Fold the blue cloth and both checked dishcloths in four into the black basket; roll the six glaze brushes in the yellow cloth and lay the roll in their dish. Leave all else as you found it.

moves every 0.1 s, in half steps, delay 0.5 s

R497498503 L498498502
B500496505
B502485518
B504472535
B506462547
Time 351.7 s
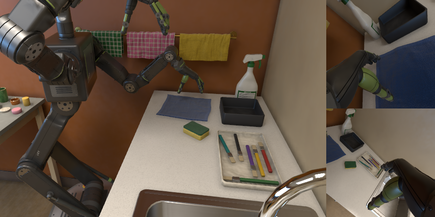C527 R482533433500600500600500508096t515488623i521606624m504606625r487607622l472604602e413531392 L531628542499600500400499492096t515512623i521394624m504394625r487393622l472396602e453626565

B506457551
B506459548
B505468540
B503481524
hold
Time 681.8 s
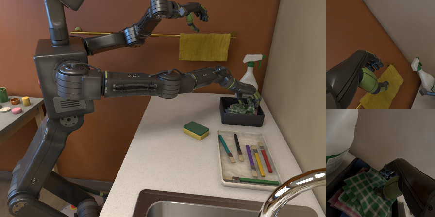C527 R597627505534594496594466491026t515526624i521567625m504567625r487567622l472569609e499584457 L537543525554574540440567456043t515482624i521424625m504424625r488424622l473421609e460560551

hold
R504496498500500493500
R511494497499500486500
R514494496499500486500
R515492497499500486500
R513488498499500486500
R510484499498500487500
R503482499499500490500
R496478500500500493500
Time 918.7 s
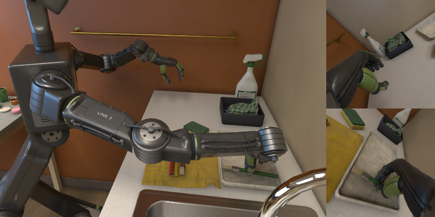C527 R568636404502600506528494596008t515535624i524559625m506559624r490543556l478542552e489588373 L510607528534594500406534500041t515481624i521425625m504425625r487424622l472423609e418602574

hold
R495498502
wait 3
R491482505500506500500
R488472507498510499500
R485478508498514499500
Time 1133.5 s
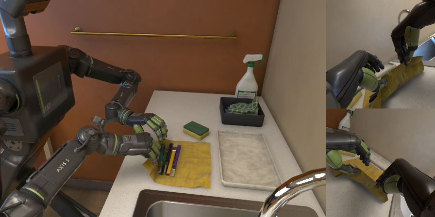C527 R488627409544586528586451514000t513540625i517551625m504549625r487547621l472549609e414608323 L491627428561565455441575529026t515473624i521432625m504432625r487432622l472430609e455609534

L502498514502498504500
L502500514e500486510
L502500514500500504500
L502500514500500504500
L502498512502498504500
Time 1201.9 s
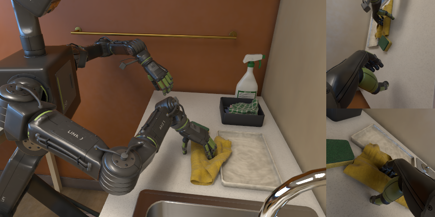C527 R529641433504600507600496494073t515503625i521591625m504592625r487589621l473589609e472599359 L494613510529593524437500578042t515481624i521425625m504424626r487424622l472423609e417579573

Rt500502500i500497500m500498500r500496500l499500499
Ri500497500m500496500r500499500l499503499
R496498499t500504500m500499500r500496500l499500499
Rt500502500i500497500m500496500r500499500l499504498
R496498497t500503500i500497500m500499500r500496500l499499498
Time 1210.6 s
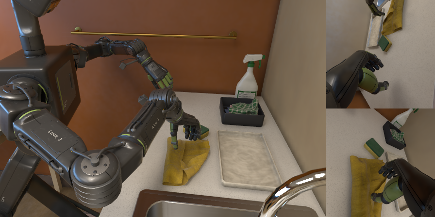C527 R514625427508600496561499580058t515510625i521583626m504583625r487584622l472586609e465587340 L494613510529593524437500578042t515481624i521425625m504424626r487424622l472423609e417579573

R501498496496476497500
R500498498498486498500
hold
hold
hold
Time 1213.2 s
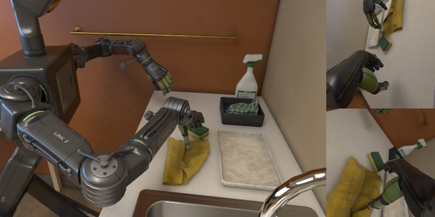C527 R523627438529595510521484596096t515488623i521606624m504606625r487606622l472605602e466592345 L494613510529593524437500578042t515481624i521425625m504424626r487424622l472423609e417579573

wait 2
R498500498
R500512500501502496500
R502524500501502494500
R502528500
R500526500
R498522498
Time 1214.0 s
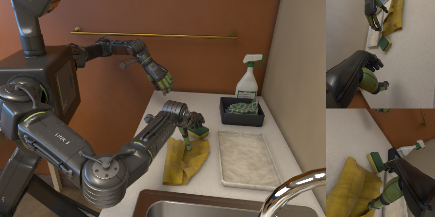C527 R523629440532594511521481596096t515488623i521606624m504606625r487606622l472605602e466594346 L494613510529593524437500578042t515481624i521425625m504424626r487424622l472423609e417579573

R497518493
R496512489
R495504485
R493500482
R496498481
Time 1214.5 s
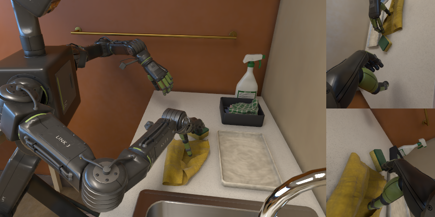C527 R524636440534593511522480596096t515488623i521606624m504606625r487606622l472605602e466597346 L494613510529593524437500578042t515481624i521425625m504424626r487424622l472423609e417579573

R498498479
R500498480
R504498480
R508498479
R508498479
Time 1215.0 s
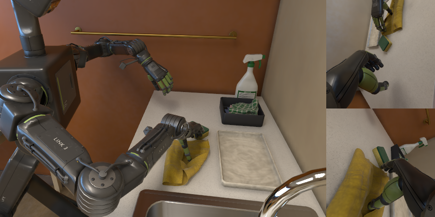C527 R523638437534593511521480596096t515488623i521606624m504606625r487606622l472605602e464598344 L494613510529593524437500578042t515481624i521425625m504424626r487424622l472423609e417579573

R508498479
R508498479
R508498479
R508498479
R508498481
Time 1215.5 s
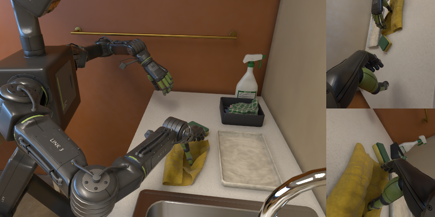C527 R525638432534593511522480596096t515488623i521606624m504606625r487606622l472605602e462598341 L494613510529593524437500578042t515481624i521425625m504424626r487424622l472423609e417579573

R508498481
R508498479
R508498479
R508498479
R508498479
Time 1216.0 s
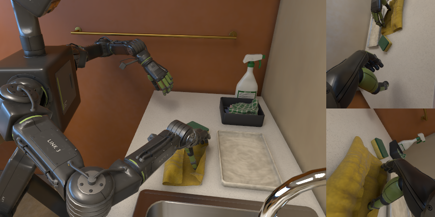C527 R528638426534593512522480596096t515488623i521606624m504606625r487606622l472605602e460597339 L494613510529593524437500578042t515481624i521425625m504424626r487424622l472423609e417579573

R508498479e499494496
R508498481e501492496
R508496481
R508498481
R508498479
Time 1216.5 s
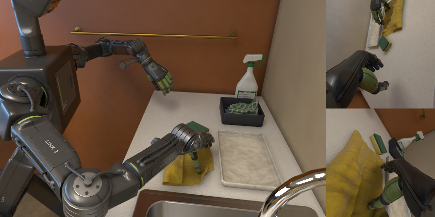C527 R530638422534593512522480596096t515488623i521606624m504606625r487606622l472605602e459597338 L494613510529593524437500578042t515481624i521425625m504424626r487424622l472423609e417579573

R508498479
R508498479
R508498481
R508498481
R508498481
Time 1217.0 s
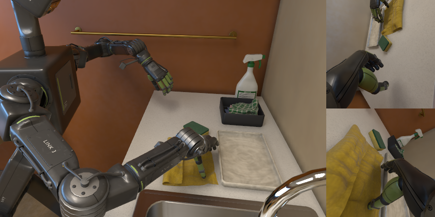C527 R534638416534593512522480596096t515488623i521606624m504606625r487606622l472605602e458596336 L494613510529593524437500578042t515481624i521425625m504424626r487424622l472423609e417579573

R508498479
R504496480
R502496482
R498496479
R496494479
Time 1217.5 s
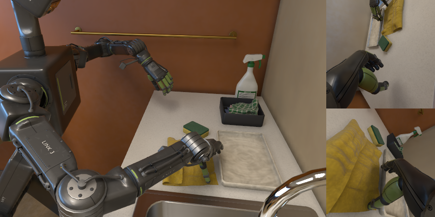C527 R536638411534593512522480596096t515488623i521606624m504606625r487606622l472605602e458596335 L494613510529593524437500578042t515481624i521425625m504424626r487424622l472423609e417579573

R494490480
R493486484
R492480488
R491472492
R486468497
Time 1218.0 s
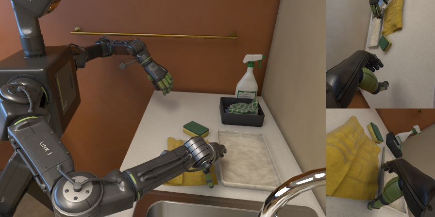C527 R538638405534593512522480596096t515488623i521606624m504606625r487606622l472605602e456596334 L494613510529593524437500578042t515481624i521425625m504424626r487424622l472423609e417579573

R481466502
R476466507
R476470509
R484482507
hold
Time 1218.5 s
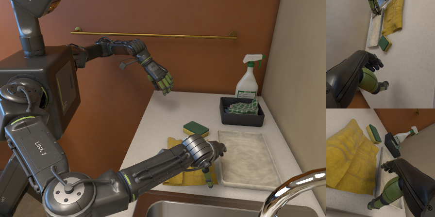C527 R536633402534593512522480596096t515488623i521606624m504606625r487606622l472605602e454594331 L494613510529593524437500578042t515481624i521425625m504424626r487424622l472423609e417579573

hold
hold
hold
hold
hold
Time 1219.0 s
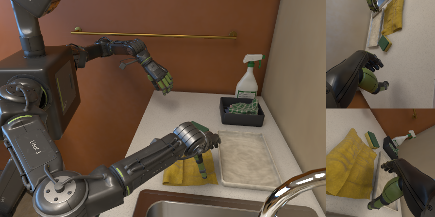C527 R531626404535593511522480596096t515488623i521606624m504606625r487606622l472605602e452591329 L494613510529593524437500578042t515481624i521425625m504424626r487424622l472423609e417579573

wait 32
R498498502
R499498504498498500500e505494503 B500501497
R502498509498496500500e509492506 B500502494
R503498515500496500500e512500511 B501503490
R504498519500494500500 B501504486
R506498522500494500500 B501506483
R508496526500494498500 B501506481
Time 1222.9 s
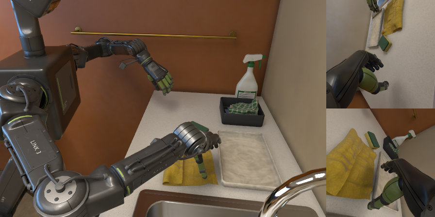C527 R531626404534593511522480596096t515488623i521606624m504606625r487606622l472605602e452591329 L494613510529593524437500578042t515481624i521425625m504424626r487424622l472423609e417579573

R507496530500492498500 B501506480
R508498527500490500500 B501507479
R507498525502492500500 B501507479
R507498525500492500500 B501506480
R506498523500492500500 B501506482
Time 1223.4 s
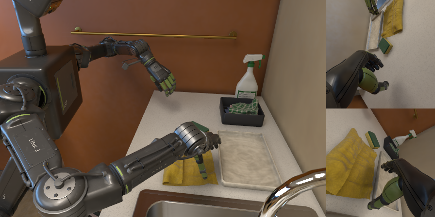C527 R531627403534593511521481596096t515488623i521606624m504606625r487606622l472605602e451591331 L497613507530593523441500580042t515481624i521425625m504424626r487424622l472423609e422579574

R504498520500494500500 B501505484
R503498516500496500500 B501504487
R501498512500496500500 B501503490
R500498506 B500502494
hold
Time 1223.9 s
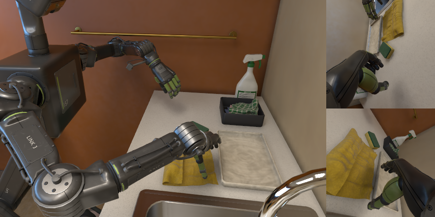C527 R532626404534593511521481596096t515488623i521606624m504606625r487606622l472605602e449592335 L503613502532593520448500585042t515481624i521425625m504424626r487424622l472423609e433579575

R498498500
hold
hold
hold
R498496500 L498496500
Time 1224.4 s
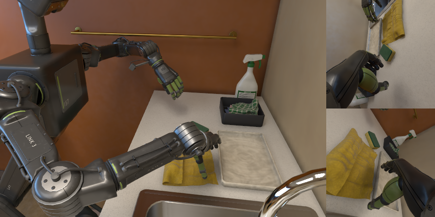C527 R531627404534593511522481596096t515488623i521606624m504606625r487606622l472605602e447593338 L505613499533593519451500587042t515481624i521425625m504424626r487424622l472423609e439579575

R498488500e502490502 L498488500e502490500
R498472500e502476502 L498472500e502476500
R498462498e502466502 L498462498e502466500
R496466498e500466502 L496466498e502466500
R498500498e502502502 L502496500
R500490498
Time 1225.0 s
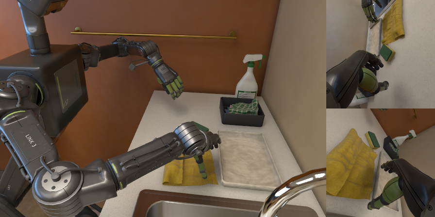C527 R531626404534593511522481596096t515488623i521606624m504606625r487606622l472605602e447593338 L505613499533593519451500587042t515481624i521425625m504424626r487424622l472423609e439579575

L498496498500500500500
hold
hold
L498498498
Le500510500
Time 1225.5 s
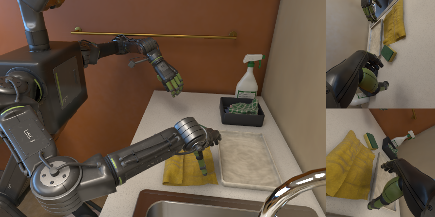C527 R531623404534593511522481596096t515488623i521606624m504606625r487606622l472605602e447590338 L505610499533593519451500587042t515481624i521425625m504424626r487424622l472423609e439576575

hold
Le502516498
hold
L496498500
hold
hold
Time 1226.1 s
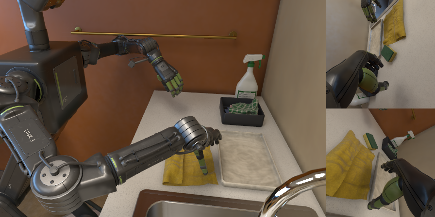C527 R532623404534593511522481596096t515488623i521606624m504606625r487606622l472605602e447589338 L505610499533593518451500587042t515481624i521425625m504424626r487424622l472423609e440577574

hold
hold
hold
hold
hold
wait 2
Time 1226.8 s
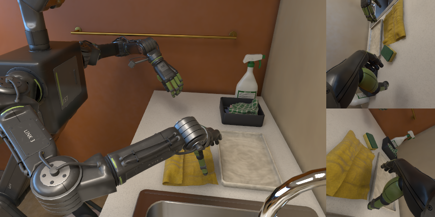C527 R532623404534593511522481596096t515488623i521606624m504606625r487606622l472605602e447589338 L505610499533593519451500587042t515481624i521425625m504424626r487424622l472423609e440579574

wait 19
Le502510498
Le506522492
Le506532492
Le506536490
Le506540488
Le509542484
Le509546482
Le511550478
Le509546478
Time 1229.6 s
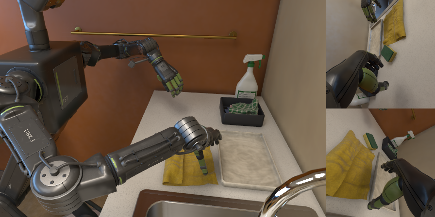C527 R532623404534593511522481596096t515488623i521606624m504606625r487606622l472605602e447589338 L505610499533593518451500587042t515481624i521425625m504424626r487424622l472423609e440583573

hold
hold
hold
hold
hold
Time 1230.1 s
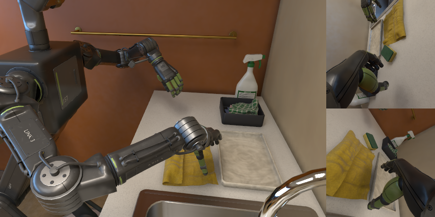C527 R532623404534593511522481596096t515488623i521606624m504606625r487606622l472605602e447589338 L505610499533593518451500587042t515481624i521425625m504424626r487424622l472423609e442594569

Rt500514502i500487502m500492500r500492500l500494503 L509498484500504502500
R498498500498500502500t500518502i500484502m500488500r500488500l500491505 L519498469498508504500
R500498500498500504500t500516501i500486500m500488500r500489500 L523500461498508504500
R500498500498500504500t500512500i500491500m500488500r500489500l500494503 L523502461498508504500
R498500500498500504500t500512500i500490500m500488500r500489500l500490503 L521502463498508504500
R496500500498498504500t500507500i500488500m500488500r500489500l500489502 L519500465498508504500
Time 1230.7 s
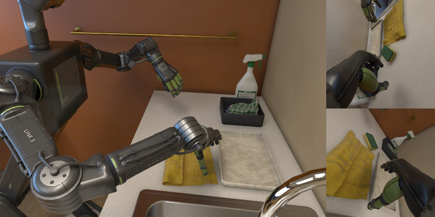C527 R532623404534593511522481596096t515489623i521605624m504606625r487606622l472605602e447589338 L505610498533593518452500588042t515481624i521425625m504424626r487424622l472423609e442597568

R496498500498498504500t500505500i500490500m500488500r500489500l500488501 L519502463498508504500
R498498502t500503500i500495500m500495500r500495500l500495500 L521504463498510504500
R498500502498500502500i500498500m500496500r500495500l500495500 L521504465498510502500
R498500500498500504500t500503500m500498500r500496500l500496500 L519504465498508502500
R498500500498500504500i500497500 L517504465498508504500
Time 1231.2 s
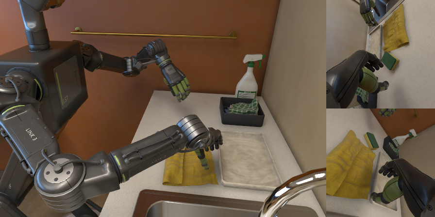C527 R532623404531595509522483596060t515511625i521585626m504587625r487588622l472592608e449589339 L511611489530594515458499591042t515481624i521425625m504424626r487424622l472423609e453601559

R498500500498500504500t500509499i500494499m500496499 L517506465498508504500
R498500500498500504500t500501500i500501500m500499500 L517508465498508504500
R498500500498498502500i500503500 L517506465498510504500
R498502502496498502500i500503500m500502500 L517506465498510504500
R498502502496500504500m500501500 L517506465498510504500
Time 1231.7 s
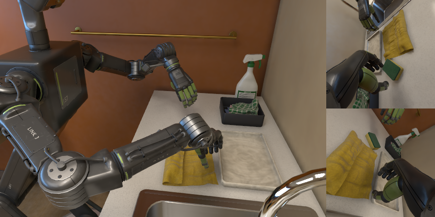C527 R532624404528596508522486597043t515517625i521575626m504576625r487576622l472578609e450588340 L518613478527596510467500594042t515481624i521425625m504424626r487424621l472423609e461603550

R500502502498500504500t500499500 L517510463498510504500
R500502502498500504500 L517510461500512504500
R498502500496500504500 L516510457500512504500
R498502500496500504500 L516514455500512504500
R500504502496500504500 L516516457500512504500
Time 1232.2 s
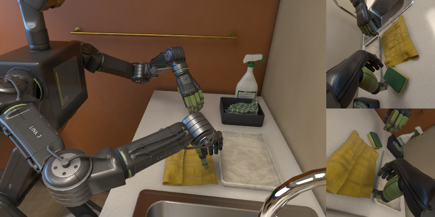C527 R532624403525597505521489597040t515519624i521575625m504575625r487575622l472578609e451587341 L523615469524597507474500597042t515481624i521425625m504424626r487424622l472423609e467603540

R500506504496500504500 L515516459498512504500
R498506504496500506500 L515518461498512504500
R498506502 L513520462500512504500
R500508502498500504500 L513520468500512504500
R500510502496500506500 L511522474498512504500
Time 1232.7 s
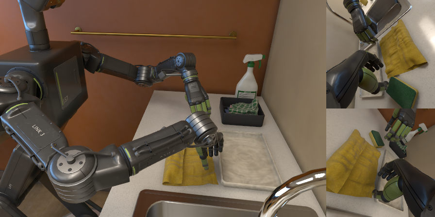C527 R532626404521598502522493597041t515519624i521575625m504575625r487575622l472578609e453587343 L528620456519598503486499599042t515481624i521425625m504424626r487424622l472423609e473603529

R500510504 L509524482498512504500
R498514504498500504500 L508526490500510504500
R498520502498500504500 L508530496500506502500
R498524502 L504534498
R500532502500500502500 L502540500
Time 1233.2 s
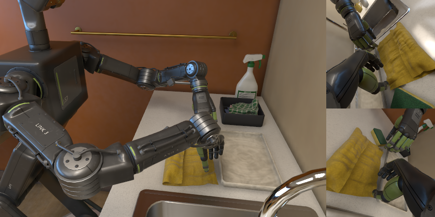C527 R532629404516599499522497597041t515519624i521575625m504575625r487575622l472578609e455587345 L533626445515599501498499600042t515481624i521425625m504424626r487424621l472423609e477602518

R500534500 L502540500
R498522500 L500526502
hold
hold
hold
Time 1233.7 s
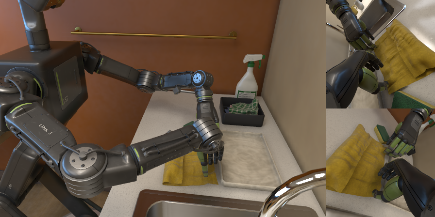C527 R532635404513599497522500598041t515519624i521575625m504575625r487575622l472578609e456588348 L535635443512599499504500600042t515481624i521425625m504424626r487424622l472423609e477603512

hold
hold
R498496502
R498496504 L498496504
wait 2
L498498502
hold
R500500502500500498500 L502502502
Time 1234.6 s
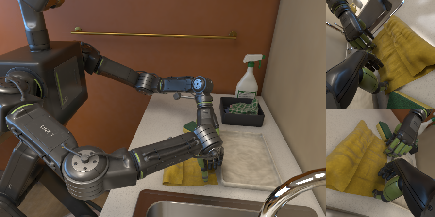C527 R533639404512599497522500598041t515519624i521575625m504575625r487575622l472578609e456591349 L536640443512599499504500600042t515481624i521425625m504424626r487424622l472423609e476605512

R504504502500498492500 L506506500500500498500
R504508502500498488500 L508510500500502496500
R502510502500500488500 L506514502
R502510502500500492500 L502514502
R500510500500500496500 L500512502
R498510500 L500512504
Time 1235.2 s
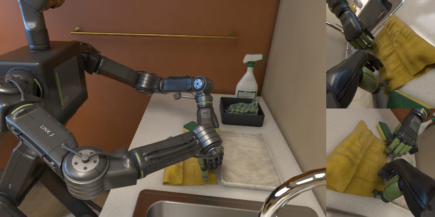C527 R533639404513599497522500598041t515519624i521575625m504575625r487575622l472578609e456591349 L536640443512599499504500600042t515481624i521425625m504424626r487424621l472423609e476605512

hold
R500508500 L500510504
hold
hold
L498508504t501501500
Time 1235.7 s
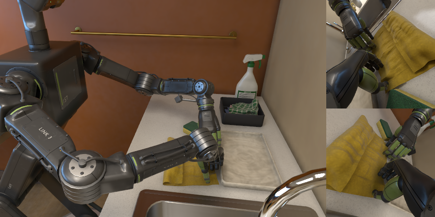C527 R534641405521598498521497598041t515519624i521575625m504575625r487575622l472578609e455593348 L538643443514599499505500600041t515481624i521425625m504424626r487424621l472423609e476606511

R498506500 Li500499501
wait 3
Rt500505500i500498500m500499500r500494500l500494500 L498508502t500496500i500503500m500502500r500506500l500506500
R498506502t501513498i500494499m500497499 L498508500t501487498i500507499m500504499
R498506504t502521495i500490498m500494498 Lt501480496i500511498m500506499r500505500l500505500
R498506506t503522495i499488498m500493499r500497500l500497500 L500508502t501479494i500513497m500507498r500504500l500504500
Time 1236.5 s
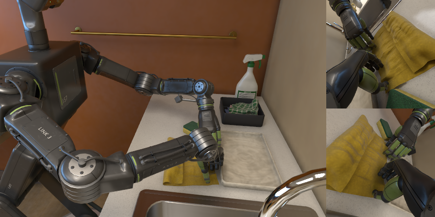C527 R534641405521598498521498598041t515518624i521575625m504575625r487575622l472578609e455593348 L538643443514599498505501600042t515482624i521425626m504424626r487424622l472423609e476606511

R498506504t501515496i500490498m500494499r500497500l500496500 L498508502t501485496i500511498m500507499r500504500l500504500
R498506502t500507499i500492499m500495500r500496500l500495500 L496506500t500494499i500506499r500505500l500505500
R498506500t500501500m500496500r500495500l500495500 L496506500i500505500m500503500r500504500l500504500
R498506500t499495502i500496500r500495500l500496500 Lt499504502i500503500r500504500l500504500
R498508500t499494502r500495500l501496500 L498508502t499505502r500504500l500504500
R498508500t499493503i500499501m500500501 L498508500t499506503i500500501m500501501r500504500
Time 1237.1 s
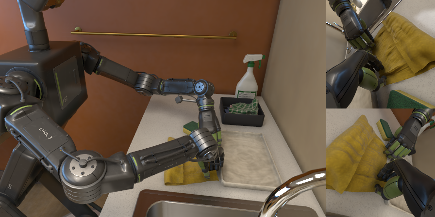C527 R535641405521598498521497598015t517538621i521567624m504569624r487569622l472572609e455593348 L538643443514599498505501600016t516463621i521435624m504431624r487431622l472429609e476606510

R498508500t500498501i500498500m500499500l500498500 L498508500t500503502i500500501l500502500
R498508502m500499500 L498508500t500501501i500500501l500502500
Rt501508498i500495499m500497500r500499500l500498500 L498510500t501494498i500503500m500504499r500502500l500503500
R498508502t501511496i500493498m500496499 L498510500
R498508502t501512496i500493498m500496499r500498500 L498508500t501489496i500505499m500505499r500502500
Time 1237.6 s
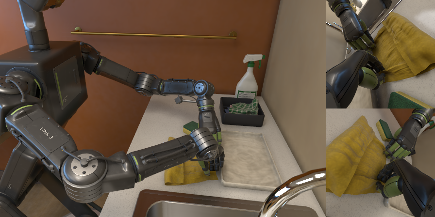C527 R535641406521598499521497598007t516540621i521562624m504564624r487562622l472564609e456593349 L538643442514599499505501600007t516460621i521440623m504436624r487438622l472436609e476606509

R498508502t501509497i500492498m500496499l500498500 L498508502t501490497l500501500
R498508502t501508497r500498500 L498508500t501488496i500505499m500503500r500501500l500501500
R498508502t501509496i499492498m500497499r500498500l500498500 Lt501487495i500507498m500503499r500502500l500502500
R498508502t501510496i499492498l500498500 L496508498m500503499r500502500l500502500
R498508504m500498500r500498500 Lt501486495i500508498m500503499r500502500l500502500
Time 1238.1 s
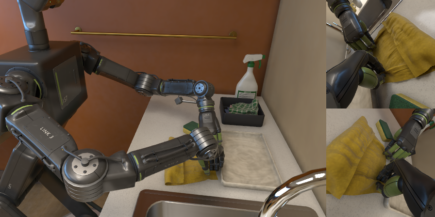C527 R535641407521598499521497598001t516544620i521559623m504561624r487560622l472561609e456594350 L538643441514599499505501600003t516459621i520444623m504439624r487442622l472440609e476606509

R500508504i500492498m500498500 L496510498
R500508506t502512495i500492497m500498500l500499500 L498510498m500503499r500501500l500501500
Ri500492497m500498499r500499499l500498500 L496508498t501484494i499509497m501504499r500502500l500502500
R498508506t502513495i499492497m500498499r500498500 L496508496
Rr500499500 Li499510497
